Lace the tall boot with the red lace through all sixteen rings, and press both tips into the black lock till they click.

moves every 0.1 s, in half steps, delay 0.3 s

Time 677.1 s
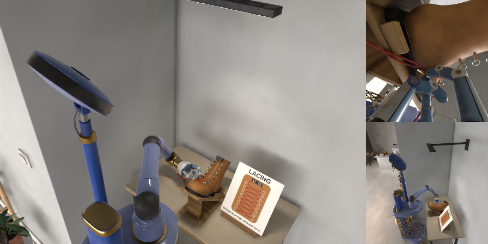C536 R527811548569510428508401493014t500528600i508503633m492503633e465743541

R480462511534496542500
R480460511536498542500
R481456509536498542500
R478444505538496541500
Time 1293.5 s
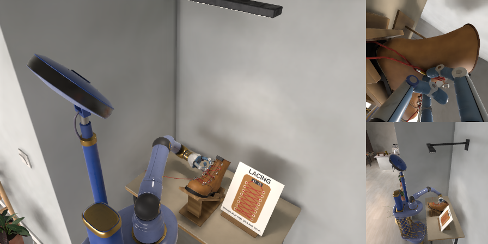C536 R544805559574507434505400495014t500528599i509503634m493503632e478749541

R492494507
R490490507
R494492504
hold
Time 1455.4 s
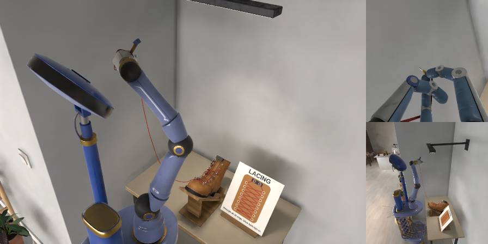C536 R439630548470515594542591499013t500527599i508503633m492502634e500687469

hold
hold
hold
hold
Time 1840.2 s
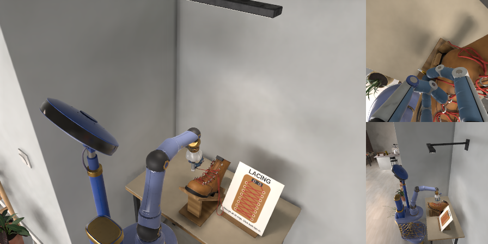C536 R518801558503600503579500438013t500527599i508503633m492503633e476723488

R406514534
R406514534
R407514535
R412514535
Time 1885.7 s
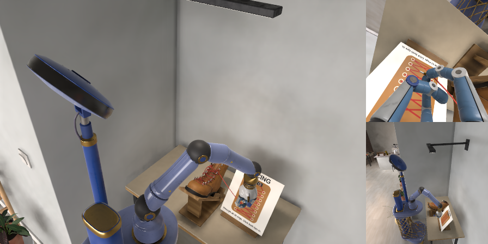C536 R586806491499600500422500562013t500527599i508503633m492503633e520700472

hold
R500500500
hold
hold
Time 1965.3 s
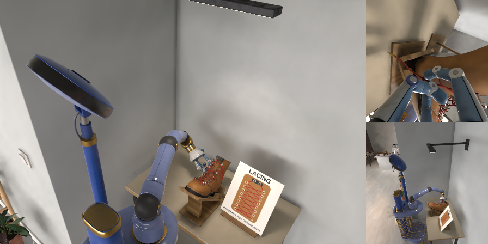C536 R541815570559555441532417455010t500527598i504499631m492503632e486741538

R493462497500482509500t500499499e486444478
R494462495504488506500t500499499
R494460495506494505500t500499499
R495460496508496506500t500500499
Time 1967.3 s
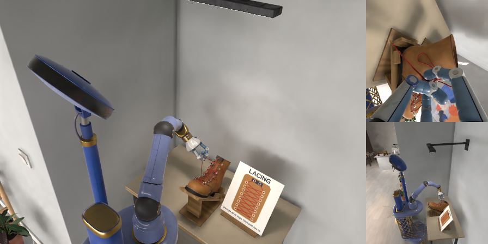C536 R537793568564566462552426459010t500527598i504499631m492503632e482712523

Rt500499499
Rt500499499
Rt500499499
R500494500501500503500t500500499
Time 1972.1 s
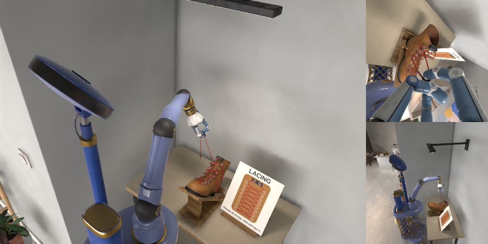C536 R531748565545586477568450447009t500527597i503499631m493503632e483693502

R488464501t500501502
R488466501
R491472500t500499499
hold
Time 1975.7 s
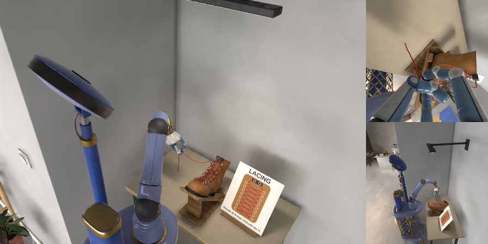C536 R503793576546586480579450466010t500527599i503498631m493503632e476702516

R503530499
R503530499
R503530499t500500501i493500495
R503528499
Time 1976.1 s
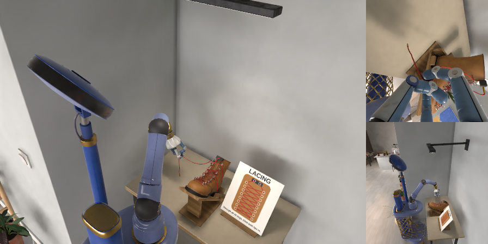C536 R504799576546586480579450466010t500527598i503498631m492503632e477705518

R501524498t500501502
R501514498
Rt500500498i493500495
Rt500499499
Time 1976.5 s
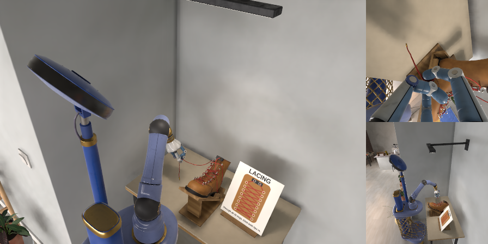C536 R504805576546586480579450466010t500527599i503498631m493503632e477707520

hold
Rt500499499
Rt500500499
Rt500501500
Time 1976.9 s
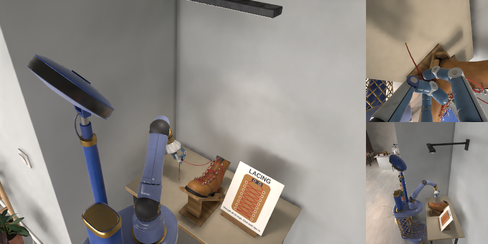C536 R504805576546587480579450466010t500527598i503498630m493503632e477707520

hold
Rt500501502
Rt500500502
hold
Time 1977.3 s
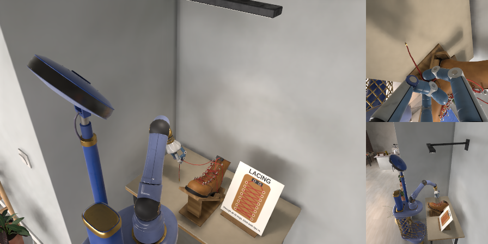C536 R504805576546587480579450466010t500527598i503498630m493503632e477707520

Rt500499499
hold
hold
Rt500500499
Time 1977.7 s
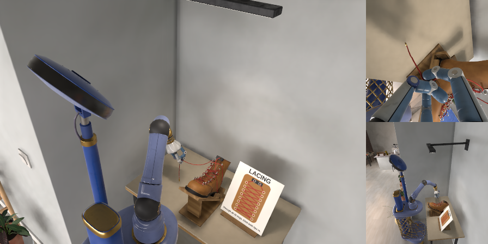C536 R504805576546587480579450466010t500527600i503498630m493503632e477707520

hold
R503506499
R505514498t500500501
R508518497
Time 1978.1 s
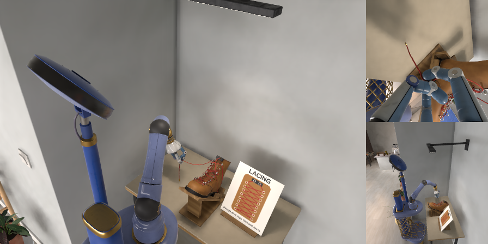C536 R504805576546587480579450466010t500527598i503498630m493503632e477707520

R510518498t500501502
R511518496
R511518494t500500498
R515518491t500499499
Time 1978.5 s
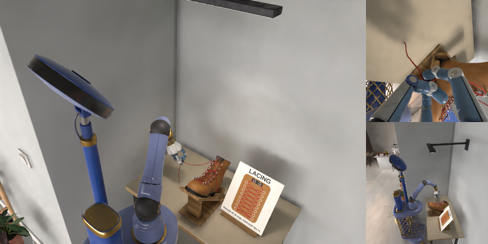C536 R506809575546586480579450466010t500527599i503498630m493503632e478708521

R517518492
R519518493t500499499
R519518493t500500499
R519518491t500501500
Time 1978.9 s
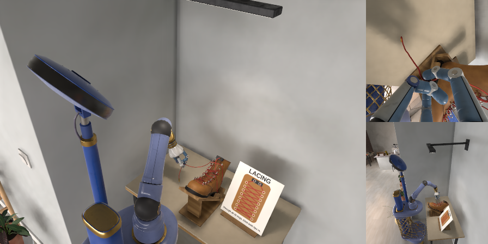C536 R509813574546586480579450466010t500527598i503498630m493503632e479710522

R518518490
R519522491t500501502e503506503
R521524492501500503500t500500502e505508504
R519526491
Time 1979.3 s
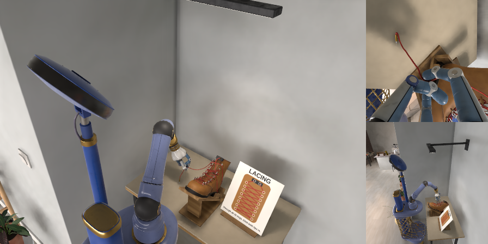C536 R513818572546586480579450466010t500528598i503498630m493503632e481711523

R520528489501500503500t500499499
R522528490501500503500t500499499
R521526492501500503500t500499499
R519526491t500500499
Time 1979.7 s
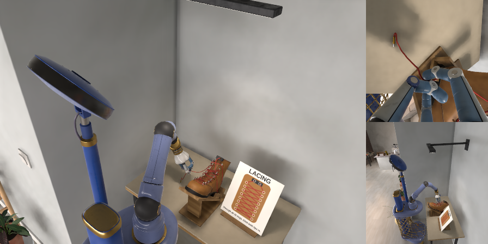C536 R517823570545587480580451465010t500527600i503497630m493503632e483713524

R517524492501500503500
R511514496
Rt500500501
R500500500
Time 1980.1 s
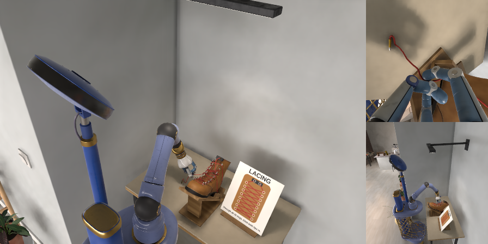C536 R521828568543588480581453465010t500527598i503497630m493503632e486715525

Rt500501502
hold
Rt500500498
Rt500499499
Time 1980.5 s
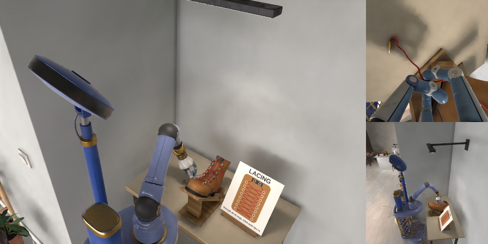C536 R522829568543588481581453465010t500527599i503497630m493503632e487716525

Rt500499499
Rt500499499
Rt500500499
R505494498
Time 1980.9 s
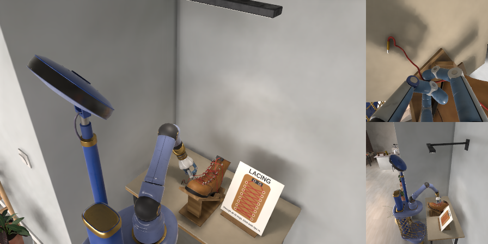C536 R522829568543588481581453465010t500527598i503497630m493503632e487716525

R512484499t500501501
R516476498t500501502
R517474497
R517474497
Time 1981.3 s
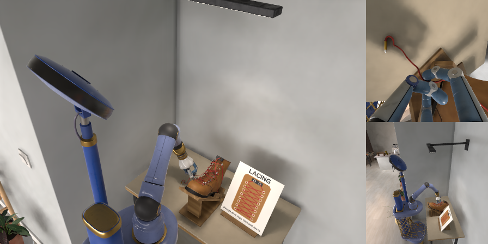C536 R523828568543588481581453465010t500527598i503497630m493503632e487715524

R516474498t500499499
R513476499t500499499
R509478500t500499499
R507480499t500500499
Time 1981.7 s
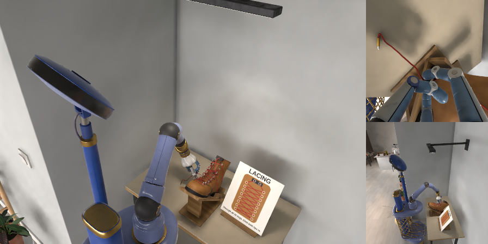C536 R526822568543588481581453465010t500528599i503497630m493503632e489712521

R505482498
R504482500
R504480500t500500501
R504484500t500500502
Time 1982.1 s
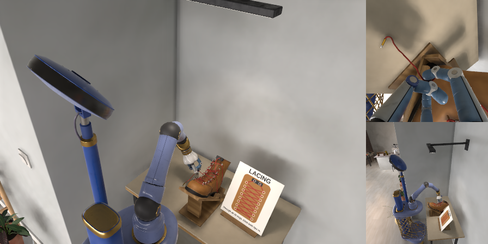C536 R528818568543588481581453465010t500527598i503497630m493503632e489710519

Rt500501502
hold
Rt500500498
Rt500499499
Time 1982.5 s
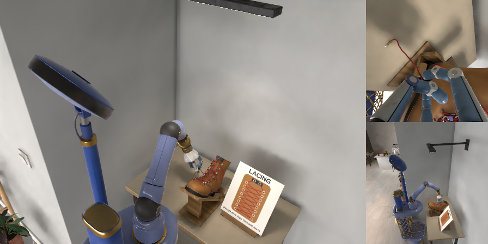C536 R529815568543588481581453465010t500527599i503497630m493503632e489708518

hold
Rt500499500
Ri493500496
hold
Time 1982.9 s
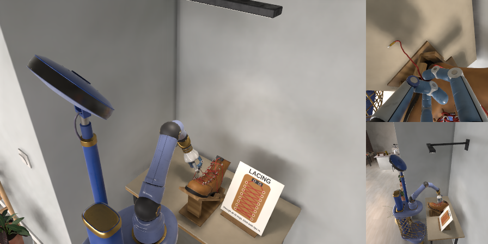C536 R529815568543588481581453465010t500527598i503497630m493503632e489709518

Rt500501501
Ri493500495
Rt500501501i493500495
Ri493500496
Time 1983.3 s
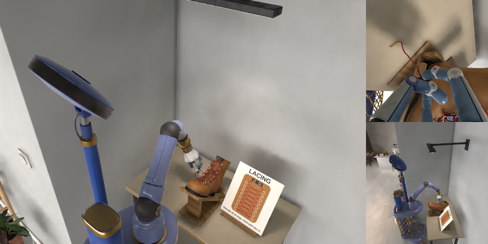C536 R529815568543588481581453465010t500527599i501496629m493504632e489709518

Rt500499499i493501497
Ri494501497
Rt500499499i494501497
Rt500500499i494500497
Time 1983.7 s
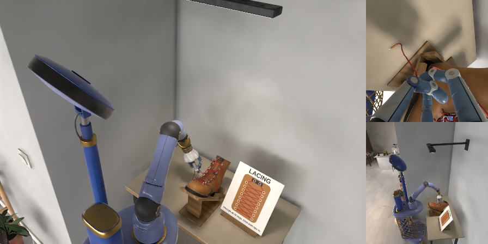C536 R529815568543588481581453465013t500527599i496494625m493505633e489709518

Ri495500497
Ri495499497
Rt500500501i495499496
Rt500500502i496500497
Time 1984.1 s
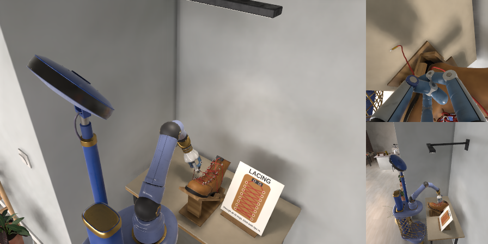C536 R529815568543588481581453465015t500527597i490492621m494504632e489709518

Rt500501503
Ri497500498
Rt500499500
hold
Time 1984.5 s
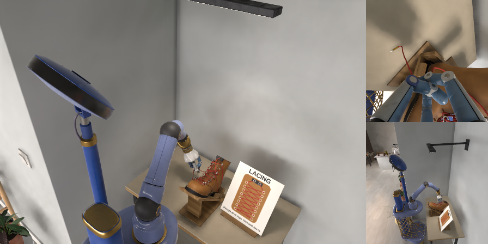C536 R529815568543588481581453465016t500528598i489492620m494504632e489709518

hold
hold
hold
hold
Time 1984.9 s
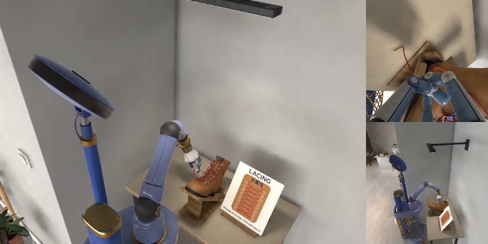C536 R529815568543588481581453465016t500527597i489492620m494504632e489709518

Rt500500502
hold
Rt500501503
hold
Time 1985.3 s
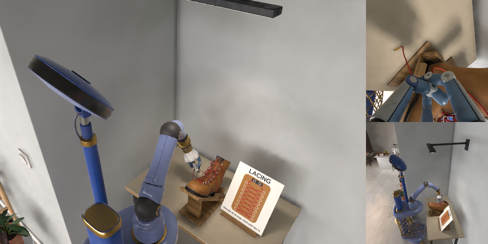C536 R529815568543588481581453465016t500527597i488491620m494503632e489709518

Rt500499500
hold
hold
hold
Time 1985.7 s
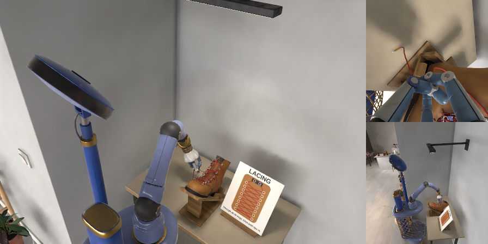C536 R529815568543588481581453465016t500528597i489492620m494504632e489709518

hold
Rt500500502
hold
Rt500500502
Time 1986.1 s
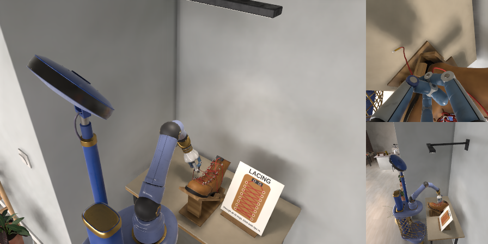C536 R529815568543588481581453465016t500527596i488491620m494503632e489709518

Rt500501502
Rt500500502
Rt500499500
hold
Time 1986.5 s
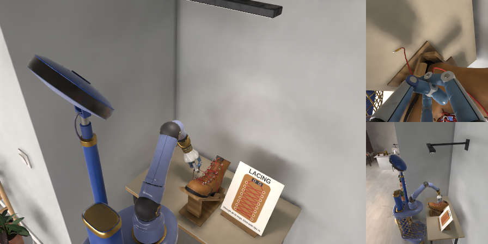C536 R529815568543588481581453465016t500528597i489492620m494503632e489709518

hold
hold
hold
Rt500500502
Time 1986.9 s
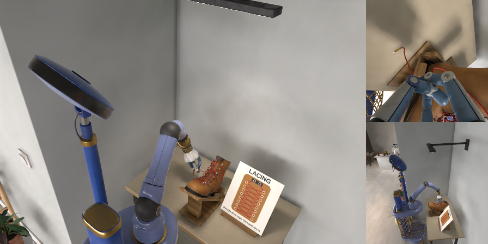C536 R529815568543588481581453465016t500527596i488492620m494504632e489709518

hold
Rt500500502
Rt500500503
hold
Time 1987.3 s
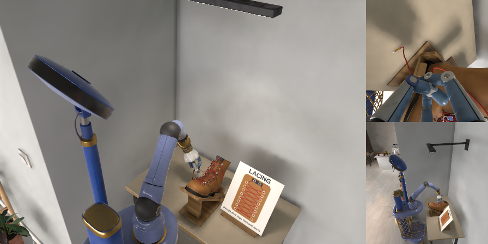C536 R529815568543588481581453465016t500527597i488491619m494503632e489709518

Rt500499500
hold
hold
hold
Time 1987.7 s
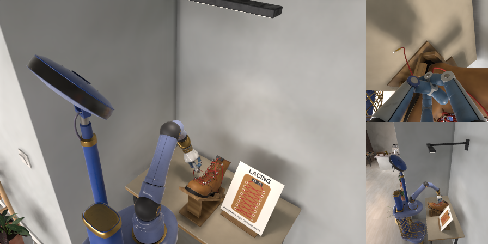C536 R529815568543588481581453465016t500528597i489492620m494504632e489709518

hold
Rt500500502
hold
Rt500500503
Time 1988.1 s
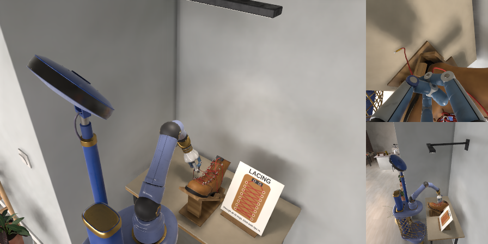C536 R529815568543588481581453465016t500527596i488491619m494503632e489709518

Rt500500503
hold
Rt500499500
hold
